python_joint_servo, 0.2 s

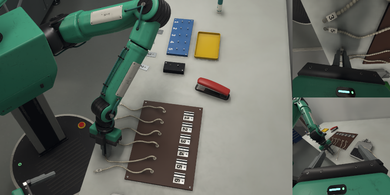R joints 50 25 -23 97 -79 80 -28, 619 -79 228, 2 94 -33, 98 -8 -17, 110. L joints -59 144 41 127 81 -36 26, 485 132 18, 20 -26 -95, 89 46 6, 9. Torso joints 570. Camera 1092 -48 1162, -50 32 -80, 60 79 -6
right.servo_j([0.878, 0.445, -0.395, 1.693, -1.385, 1.398, -0.497])
right.gripper.move(0.110)
left.servo_j([-1.026, 2.521, 0.723, 2.215, 1.413, -0.633, 0.451])
left.gripper.move(0.009)
torso.move(0.570)

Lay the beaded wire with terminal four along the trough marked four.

right.servo_j([0.878, 0.445, -0.395, 1.694, -1.385, 1.398, -0.496])
left.servo_j([-0.971, 2.507, 0.725, 2.221, 1.482, -0.651, 0.370])
left.gripper.move(0.000)
